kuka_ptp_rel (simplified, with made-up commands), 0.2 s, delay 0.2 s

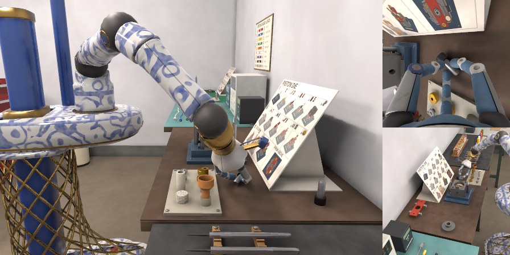R joints 73 72 24 66 21 60 59, 468 -385 29, 48 48 -73, -52 -52 -68, 16, tips 0 -12 144, 15 9 147, -16 10 148. Torso joints 571. Base. Camera 179 -1050 337, 22 95 -24, 97 -23 -1

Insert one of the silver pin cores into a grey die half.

PTP_REL {A1 -4.95, A2 -4.73, A3 -3.89, A4 3.53, A5 -2.59, A6 -4.12, A7 5.21}
GRIP(41.7)
SET_thumb({thumb_x 0.0, thumb_y -3.7, thumb_z 1.0})
SET_index({index_x 1.2, index_y 0.7, index_z 0.0})
SET_middle({middle_x -1.8, middle_y 0.6, middle_z -0.5})
